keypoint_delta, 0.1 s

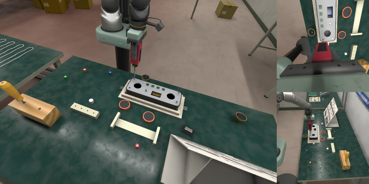R 11 330 516, -1 100 0, -35 0 -94, 42. Base. Camera 550, 5 76 65, 100 -6 0

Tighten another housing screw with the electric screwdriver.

R500506500497499491504500509 B500500500
